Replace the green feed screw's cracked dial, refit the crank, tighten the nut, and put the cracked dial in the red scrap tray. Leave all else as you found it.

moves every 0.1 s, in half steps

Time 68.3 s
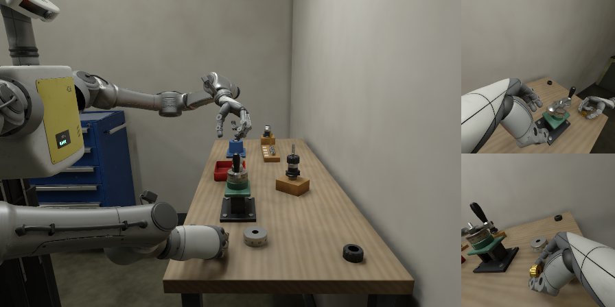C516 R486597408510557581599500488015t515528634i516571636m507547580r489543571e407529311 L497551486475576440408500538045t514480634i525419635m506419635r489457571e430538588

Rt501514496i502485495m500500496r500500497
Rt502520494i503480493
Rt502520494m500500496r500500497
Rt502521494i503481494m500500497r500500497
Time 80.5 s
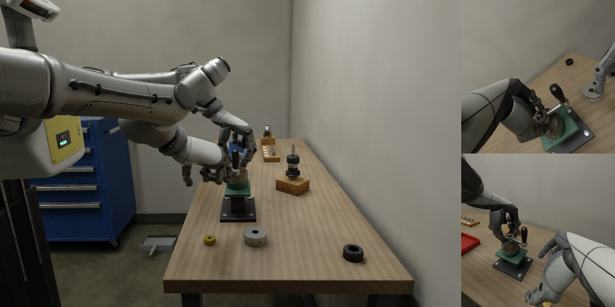C516 R484564420496587550600500507048t511507634i516595635m507547580r489543571e422497318 L502562453500600500400500507023t515469634i526429636m506432635r489453560e461509541

R498496505 L499444503t501477493
R509494518504502501500 L504440511500496500500t501477493
R523490534509502501500 L513442523500494500500t501477493
R541484553515502501500 L530456547500490500500t501477493
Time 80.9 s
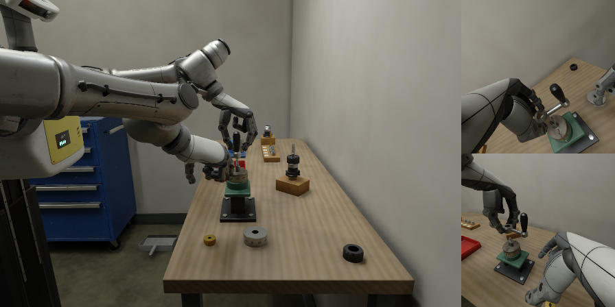C516 R486563423496585553600501506048t511507634i516595635m507547580r489543571e425498320 L503550454500600500400500505023t515469634i526429636m506432635r489453560e460502542

R554478567519504499500 L545472571500484500500t501477493
R562480577523504500500 L554480585498480501500t501477493
R558488579523504500500 L555482586500480500500t501478493
R541516570516504498500 L554484585499480498500t501477493e489504534
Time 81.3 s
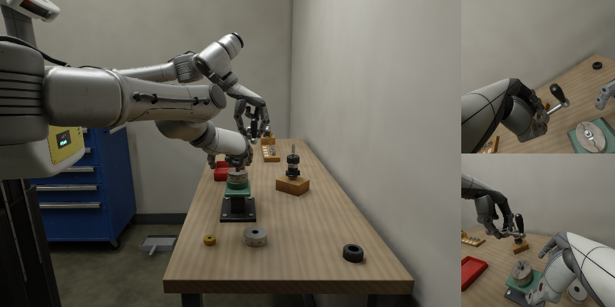C516 R498559437496577564600501505048t511507634i516595635m507547580r489543571e438504328 L513546469499600500400499494022t515469634i526429636m506432635r489453560e457499551

R519546557i500498500 L554482583499480498500t501477493
R505550543504502499500t501503500i500494500 L554482583500480500500t501477493
R499542532 L554482583502480499500t501478493
R496530525i500495500 L554482585501480497500t501478492i497514495m501508497
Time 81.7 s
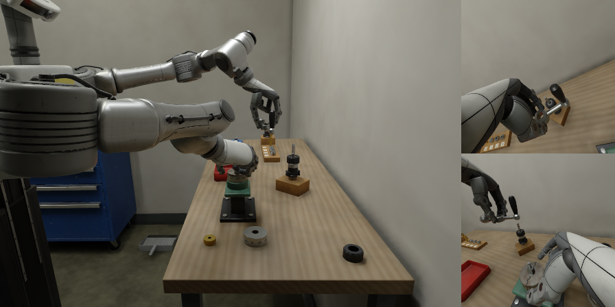C516 R502567448497573568600501503045t512508634i516591635m507547580r489543571e446514335 L525544486499600500402499479022t515469634i526429636m506432635r489453560e455499557

R495522521t501503500i500495500 L554482585499480498500t501477492
R496510512i500495500 L552482583499480498500t501477492
Ri500495500 L550484578501482497500t501478493
Rt500502500i500501500 L543484565501484497500t501478493
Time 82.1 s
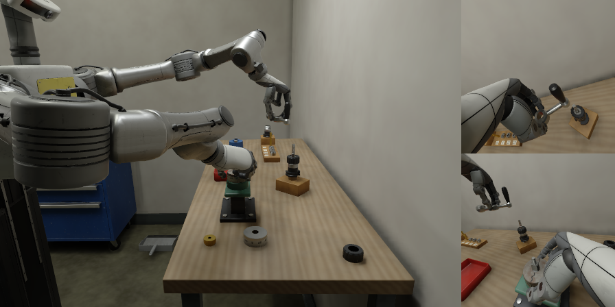C516 R502572452498573568600500503039t512511634i516586635m507547580r489543571e448518336 L538541504500600500406500465023t515469634i526429635m507431635r489453560e453498560

Rt500502500i500501500 L534486553500486500500t501478493
Rt500502500 L523490539500490500500t501478493i498514496
Rt501503500 L513492525501494497500t501478493
L504494511t501478493
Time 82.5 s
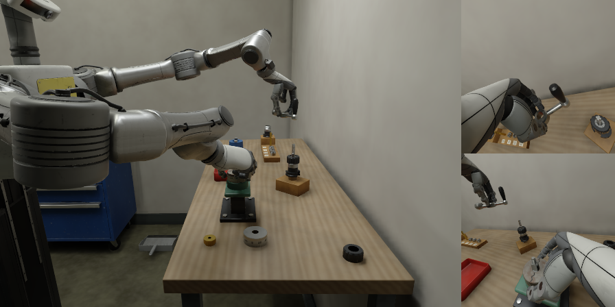C516 R502572452498573568600500503037t513514634i516587635m507547580r489543571e448518336 L545539515500600500410500456023t515469634i526429636m507431635r489453560e453497559

Rt500502500 L499496504t500478493
Rt500502500 Lt500478493
Rt500502500 Lt500478493
Rt500502500 Lt500478493
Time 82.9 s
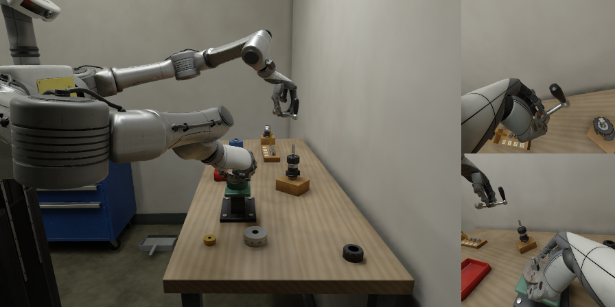C516 R502572452498573568600500503035t513516634i516586635m507547580r489543571e448518336 L546539516500600500410500456023t515469634i526429636m507431635r489453560e453497559

Rt500506499i501491499m500500499r500500499 Lt500478493
Rt501516498i502482498m500500496r500500497 L496496499t500478493
Rt501523496i502475496 Lt500478493
R496498501t501523496i502477496m500500497r500500497 L496494499t500478493
Rt502525495i502476495m500500497r500500497 Lt500478493
Rt502525495i502476495m500500497r500500497 Lt500478493
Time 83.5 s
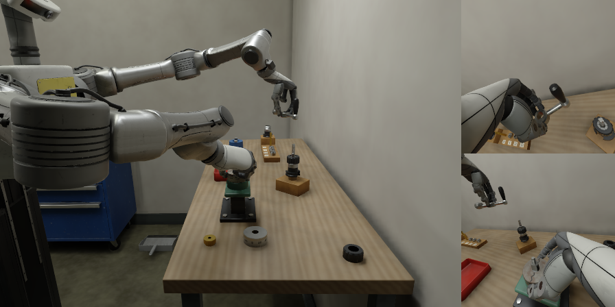C516 R502572452498573568600500503032t513517634i517584635m507547575r489543567e448518336 L545539515500600500410500456023t515469634i526429636m507431635r489453560e453497559

Rt502525495m500500497r500500497 Lt500478493
R496494501t502524495m500500497r500501497 Lt500478493
R496486501t502524495m500500497r500501497 Lt500478493
R496474501t502525495m500500497e504482505 Lt500478493
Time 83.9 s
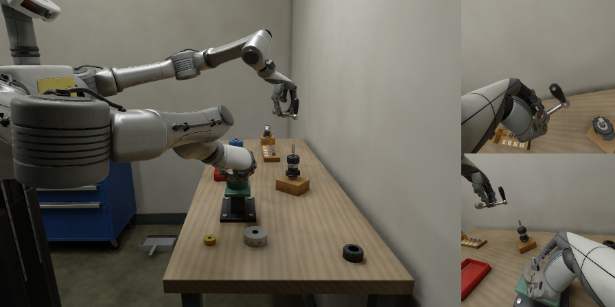C516 R502571452498573568600501503032t513517634i516584635m507548571r489544563e448517336 L546539515500600500410500456023t515469634i526429636m507431635r489453560e453497559

R496460501t502525495m500500497r500501498e503472503 Lt500478493
R496452501t502525495m500501498e503470501 Lt500478493e504500492
R496446499t502525495r500501499e501470502 Lt500478493e505508492
R496442499t502525495m500501499r500502499e497468499 Lt500478493
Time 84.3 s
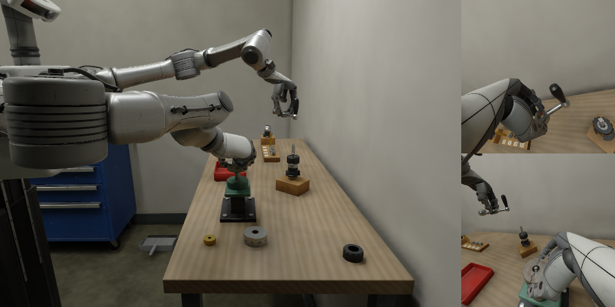C516 R502563452498573568600500503033t513517634i516584635m507548568r489545561e448511336 L545539515500600500410500456023t515469634i526429636m507431635r489453560e453497559

R496442501t501524495e501470504 Lt500478493
R495448510500498500500t501525495e505476507 Lt500478493
R495454527t501525495e519484523 Lt500478493
R494478553500496500500t501525495e537502542 Lt500478493
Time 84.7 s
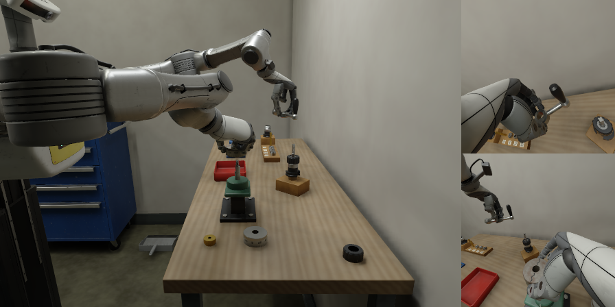C516 R501552454497573568600500504033t513517634i516584635m507549567r489547560e448506337 L545539515500600500410500456023t515469634i526429636m507431635r489453560e453498559

R494502583500492500500t501525495e552516562 Lt500478493
R491530599500490500500t501525495e562534577 Lt500478493
R492532605500490500500t501525495e561540586 Lt500478493
R491530603501490497500t501525495e555534586 Lt500478493
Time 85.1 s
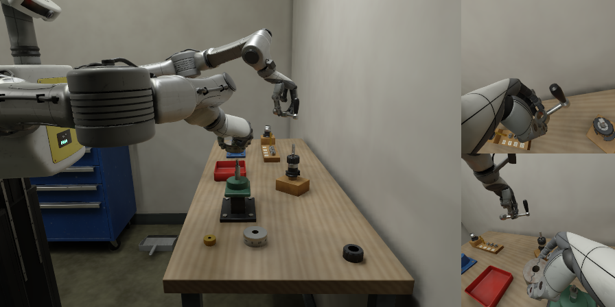C516 R501556474492573568599501511033t513517634i516584635m507549567r489547560e460510352 L546539516500600500410500456023t515469634i526429636m507431635r489453560e453497559

R488534602501492497500t501525495 Lt500478493
R488530602501492497500t501525495 Lt500478493
R488532602500492500500t501525495 Lt500478493
R490532602500490500500t501525495 Lt500478493
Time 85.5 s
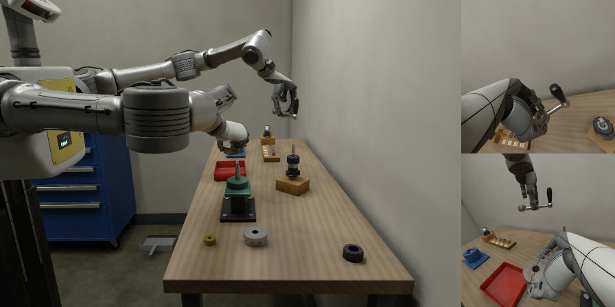C516 R499564496488573567598501517033t513517634i516584635m507549567r489547560e469518372 L545539516500600500410500456023t515469634i526429636m507431635r489453560e453498559

R492532601502490499500t501525495 Lt500478493
R492532601501492497500t501525495 Lt500478493
R489532600499492498500t501525495 Lt500478493
R490534591502492499500t501525495 Lt500478493
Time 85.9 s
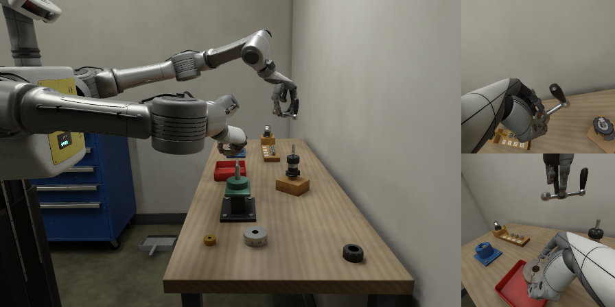C516 R497572518483573566597501525033t513517634i516584635m507549567r489547560e473524393 L545539516500600500410500456023t515469634i526429636m507431635r489453560e453498559

R493540575502494499500t500525495 Lt500478493
R494540549t500525495 Lt500478493
R496534523501498497500t500525495 Lt500478493
R497522503t500525495 Lt500478493
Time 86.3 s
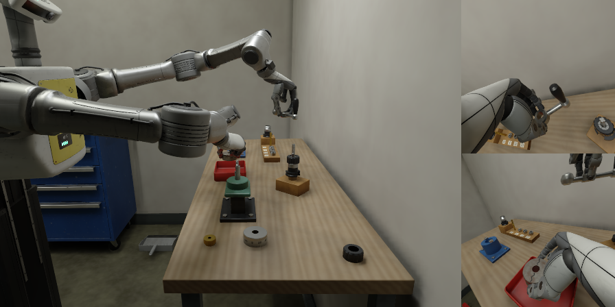C516 R496581531480573565596500528033t513517634i516584635m507549567r489547560e472530405 L545539516500600500410500456023t515469634i526429636m507431635r489453560e453498559

Rt500525495 Lt500478493
R498498494t500525495 Lt500478493
R497496497500502500500t500525495 Lt500478493
R497496497t500525495 Lt500478493
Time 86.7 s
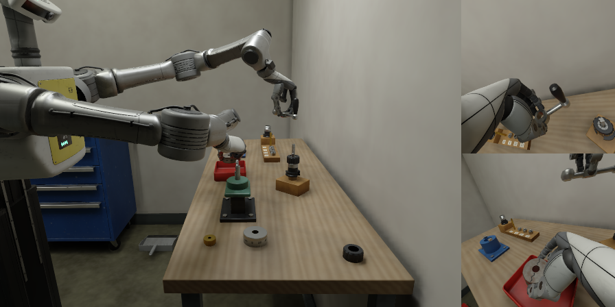C516 R496583530481573566596500528033t513517634i516584635m507549567r489547560e472532405 L545539516500600500410500456023t515469634i526429636m507431635r489453560e453498559

Rt500525495 Lt500478493
R496504495t500525495 Lt500478493
R491522493t500525495i503475495 Lt500478493
R490536491t500525495 Lt500478493
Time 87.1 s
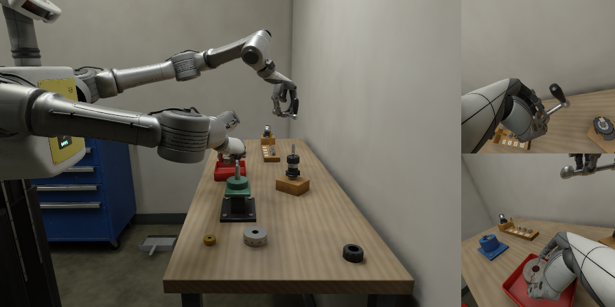C516 R496584530481573566596500528033t513517634i516584635m507549567r489547560e472533404 L545539516500600500410500456023t515469634i526429636m507431635r489453560e453498559

R493544492t500525495 Lt500478493i497515495
R496540495t500525495 Lt500478493
R495528498t500525495 Lt500478493m500508497
R497518497t500513498i502487498 Lt500478492
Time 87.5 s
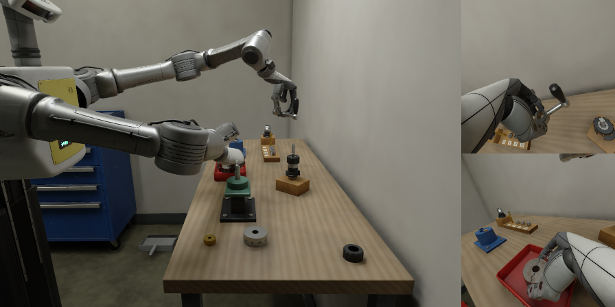C516 R495594530481573566596500528033t513517634i516584635m507549567r489547560e470539405 L545539516500600500410500456023t515469634i526429636m507431635r489453560e453498559

Rt500501500i500500501 Lt500478492
R497498497t500499500i500501500 Lt500478493
Lt500478493
R497500497t500499500i500500499 Lt500478493
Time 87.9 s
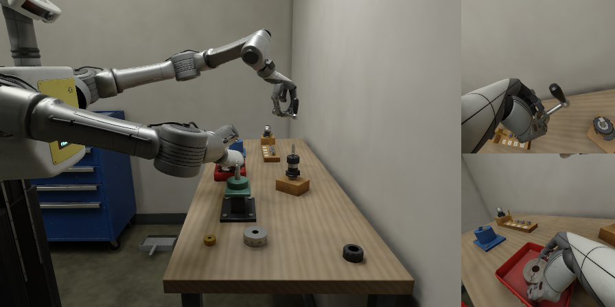C516 R495596529481573566596500528036t513515634i516586636m507549567r489547560e470540405 L545539516500600500410500456023t515469634i525429635m507431635r489453560e453498559

Lt500478493
Rt499496500i500504500m500500501 Lt500478493
Ri500505500m500499506r500498505 Lt500478493
Lt500478493
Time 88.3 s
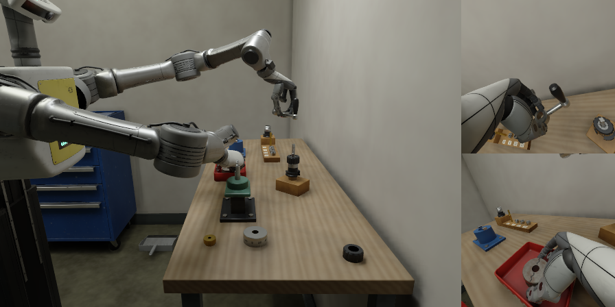C516 R495596529481573566596500528041t512512634i516589635m507548569r489546561e470540405 L545539516500600500410500456023t515469634i525429635m507431635r489453560e453498559

R496496495i500501500m500500506r500499506 Lt500478493
Rm500500506r500499506 Lt500478493
Rm500499506r500499505 Lt500478493
R499498496r500499504 Lt500478493
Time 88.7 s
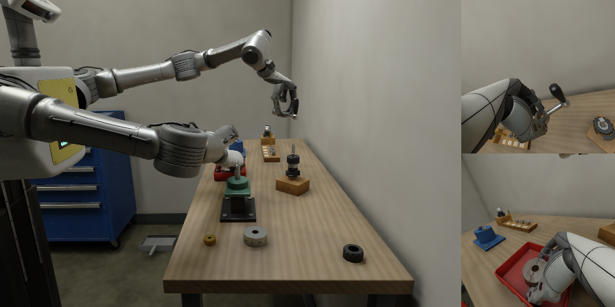C516 R495596529481573566596500528042t512511634i516590635m507547578r489544569e470540404 L545539516500600500410500456023t515469634i525429635m507431635r489453560e453498559

Rr500499502 Lt500478493
R497494497m500500501 Lt500478493
R497478497 Lt500478493
R497460497 Lt500478493
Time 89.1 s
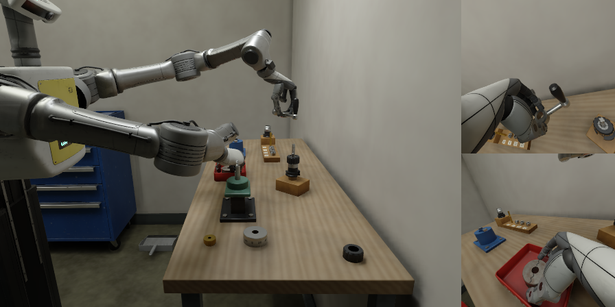C516 R495593529481573566596500527042t512511634i516590635m507547580r489543571e470539404 L545539516500600500410500456023t515469634i525429635m507431635r489453560e453498559

R497440492 Lt500478493
R499426481t500497500i500503500 Lt500478493
R503422456502500499500t499496500i500505500 Lt500478493
R504424430503502501500 Lt500478493
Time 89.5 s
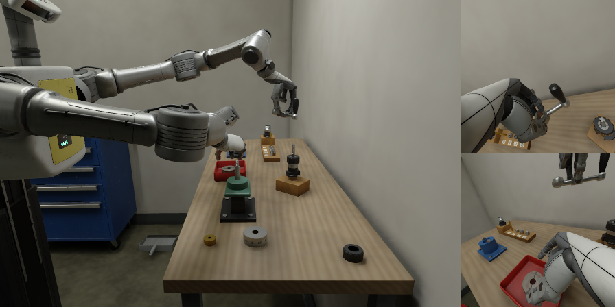C516 R496578522482573566596500527046t512508634i516594635m507547580r489543571e472530398 L545539516500600500410500456023t515469634i525429635m507431635r489453560e453498559

R507428414503504503500 Lt500478493
R508432410504504501500 Lt500478493
R510438409504502501500 Lt500478493
R508442406503502503500e480452411 Lt500478493
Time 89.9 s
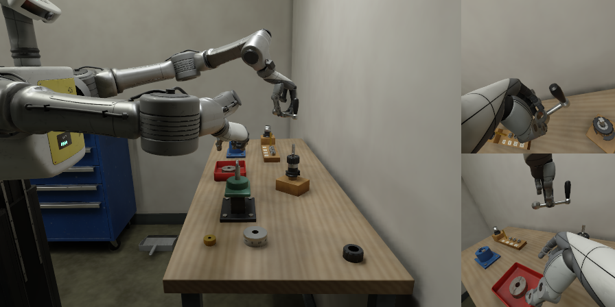C516 R499564504483571569597500524048t511507634i516595635m507547580r489543571e471521379 L545539516500600500410500456023t515469634i525429635m507431635r489453560e453498559

R509452401503502503500e473458410 Lt500478493
R509462397504504501500e466470406 Lt500478493
R510474392504504501500e459476406 Lt500478493
R511480390505504502500 Lt499478493
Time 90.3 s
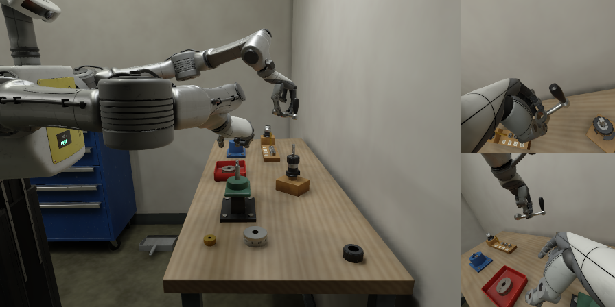C516 R501557481485569571598500521048t511507634i516595635m507547580r489543571e464513359 L545539516500600500410500456023t515469634i525429635m507431635r489453560e453497559

R511492390505504502500 Lt499478493
R510498392505504502500 Lt499478493
R510498392504504501500 Lt499478493
R510498392504504501500 Lt499478493
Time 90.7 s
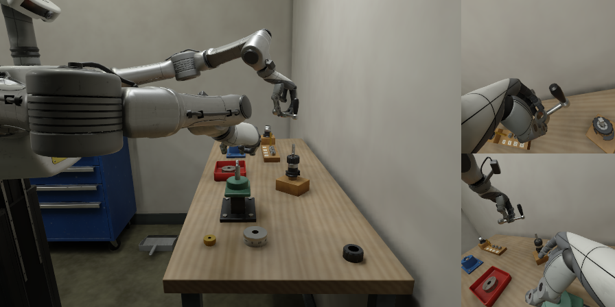C516 R504556461487566574598500517048t511507634i516595635m507547580r489543571e451510340 L545539515500600500410500456023t515469634i525429635m507431635r489453560e453497559

R510502392504504501500 Lt499478493
R510508394505504502500 Lt499478493
R510516394505504502500 Lt499478493
R509526397506504500500 Lt499478493
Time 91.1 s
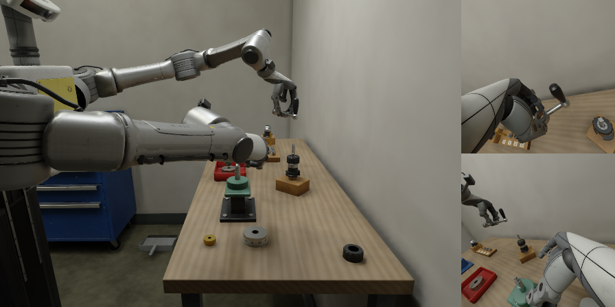C516 R507557437489564576599500514048t511507634i516595635m507547580r489543571e437514326 L545539515500600500410500456023t515469634i525429635m507431635r489453560e453497559

R509536401506504500500 Lt499478493
R509546403504504501500 Lt499478493
R510554409504504501500e446590479 Lt499478493
R507560414504504501500e447604489 Lt499478493i498515495
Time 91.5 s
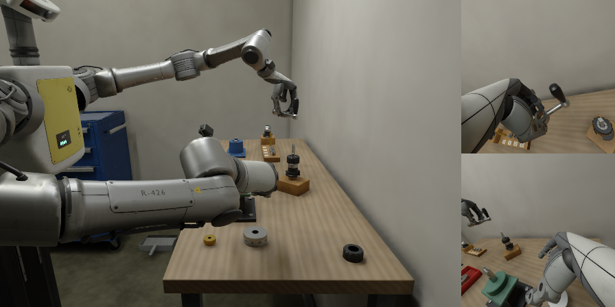C516 R510568414491561579599500511048t511507634i516595635m507547580r489543571e423529318 L545539515500600500410500456023t515469634i526429635m507431635r489453560e453498559

R507562421504504501500e451610501 Lt499478493
R506556428504504501500e458600509 Lt499478493
R502542448e469586515 Lt499478493i498514495
R501528468502502499500e482570519 Lt499478493
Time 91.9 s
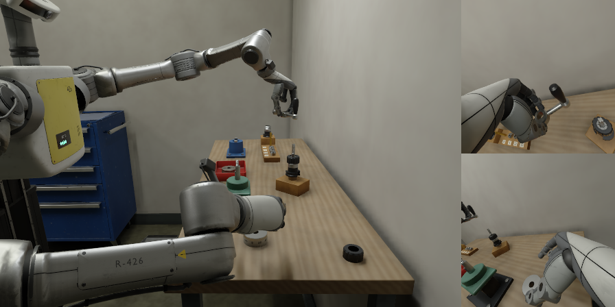C516 R512579400493559581600500509048t511507634i516595635m507547580r489543571e413549318 L545539515500600500410500456023t515469634i526430635m507432635r489453560e453498559

R501514485e495540515 Lt499478493
Re503514508 Lt499478493
Lt499478493
Lt499478493
Lt499478493
Lt499478493
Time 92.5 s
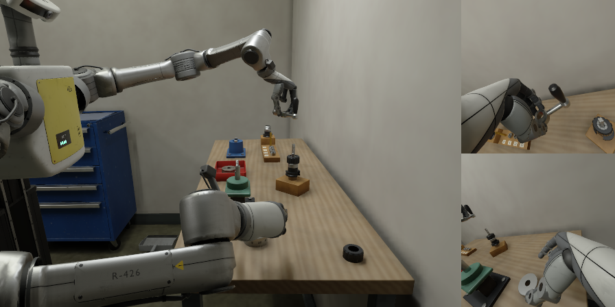C516 R512580398493559581600500508048t511507634i516595635m507547580r489543571e411553320 L545539515500600500410500456023t515469634i527430635m507432635r489453560e453497559

R497496503 Lt499478493
R496496506 Lt499478493
R498496505 Lt499478493
Lt499478493
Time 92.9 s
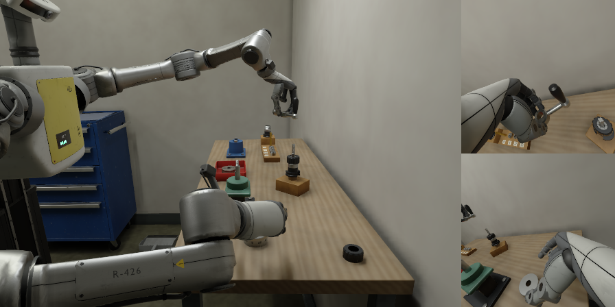C516 R512580399493559581600500508048t511507634i516595635m507547580r489543571e411553320 L545539515500600500410500456023t515469634i527430635m507432635r489453560e453497559

Lt499478493
Lt499478493
R496504506 Lt499478493
R495518517 Lt500478493
R497532527 Lt500478493
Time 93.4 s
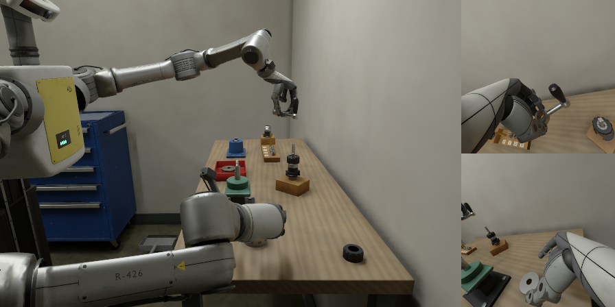C516 R512583401493559581600500508048t511507634i516595635m507547580r489543571e412554320 L545539515500600500410500456023t515469634i527430635m507432635r489453560e453497559

R497546537 Lt500478493
R495552540t500501500i500497500 Lt500478493
R494546536t500503500i500494500 Lt500478493
R495534527 Lt500478493
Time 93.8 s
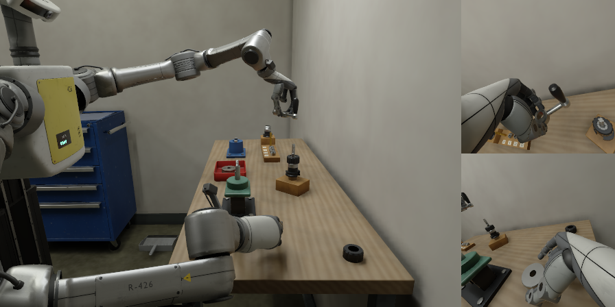C516 R512593409493558581600500508044t512509634i516591635m507547580r489543571e413561325 L545539515500600500410500456023t515469634i527430635m507432635r489453560e453497559

R496526523t500503500i500495500 Lt500478493
R495518517t500503500i500495500e506522517 L496496501t500478493
R497508510i500495500 Lt500478493
Rt500502500i500495500 Lt500478493
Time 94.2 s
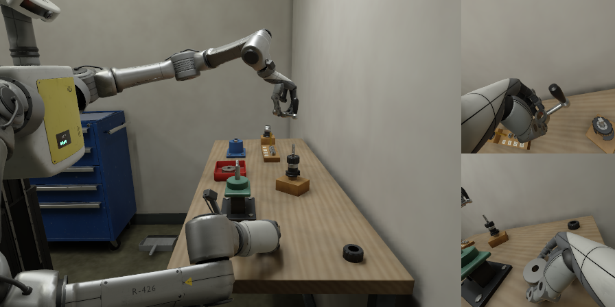C516 R512597411493558581600500508039t512511634i516586635m507547580r489543571e413565327 L545539515500600500410500456023t515469634i527430635m507432635r489453560e453498559

Ri500499500 Lt500478493
Rt500502500i500501500 Lt500478493
Lt500478493
Rt500502500 Lt500478493
Rt500503500 Lt500478493
Lt500478493
Rt500502500 Lt500478493
Rt500502500 Lt500478493i497515495m500507498
Lt500478493
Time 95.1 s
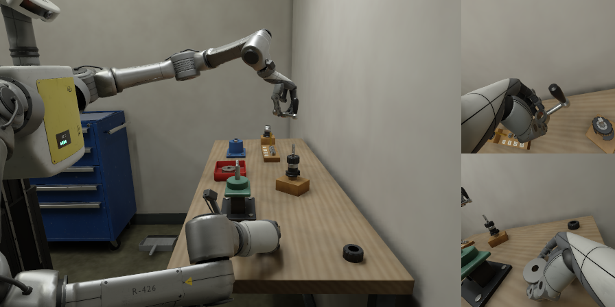C516 R512597411493559581600500508035t513515634i516586635m507547579r489543571e413565327 L545539515500600500410500456023t515469634i527430635m507431635r489453560e453498559

Rt500504499i501493499 Lt500478493
Rt501513498i502484498m500500497r500500497 Lt500478493
Rt501522496i502476496 Lt500478493
Rt501523496m500500497r500500497 Lt500478493
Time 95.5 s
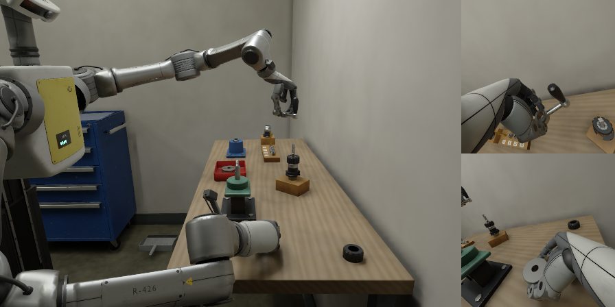C516 R512597411493559581600500508032t513517634i517583635m507547577r489543569e413565327 L545539515500600500410500456023t515469634i526430635m507431635r489453560e453498559

R498492501t502525495i502476495m500500497r500500497 Lt500478493
R498480501t502525495m500500497r500500497 Lt500478493
R498460501t502525495m500500497r500500497 Lt500478493
R496440501t502525495m500500497r500501497 Lt500478493
